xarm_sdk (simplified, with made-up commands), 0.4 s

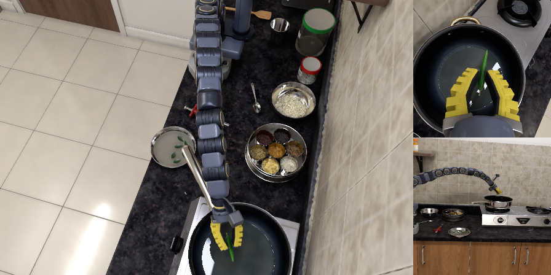R 683 235 272, 64 37 -67, 50 -86 0, 9. Camera 854 233 1097, -45 -13 -89, -27 96 0
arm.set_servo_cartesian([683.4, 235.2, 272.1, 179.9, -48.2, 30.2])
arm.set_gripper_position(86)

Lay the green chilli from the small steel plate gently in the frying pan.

arm.set_servo_cartesian([690.2, 273.2, 262.8, 179.0, -50.1, 34.2])
arm.set_gripper_position(83)
